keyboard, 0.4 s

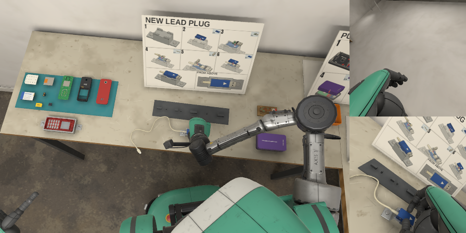R 77 981 257, -3 100 5, 10 -5 99, 6, tips 18 32 107, 18 60 108, 7 44 64, -10 42 58, -22 41 52. L -444 765 34, 35 -6 94, 89 35 -30, 96, tips 15 12 123, 21 -106 124, 4 -106 125, -13 -107 122, -28 -104 102. Camera 1012, 1 95 31, 100 -1 0

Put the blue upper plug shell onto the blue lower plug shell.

R> d2 f4 w1 x6
